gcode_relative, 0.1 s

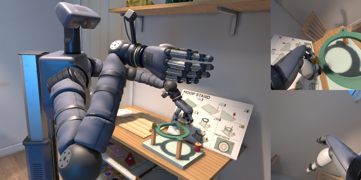R 427 -469 555, 99 -13 0, -13 -99 -7, 96, tips 15 -12 123, 21 106 124, 4 106 125, -13 107 122, -28 104 102. L 614 70 132, 0 1 -100, -74 67 1, 10, tips 18 -29 107, 18 -64 108, 7 -44 64, -10 -41 57, -21 -41 52. Base. Camera 227 -932 600, 11 96 -26, 99 -10 4

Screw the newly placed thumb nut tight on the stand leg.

T2 G91 G1 X-0.3 Y-0.3 Z0.0 A-0.1 B0.0 C-7.9 S0.0
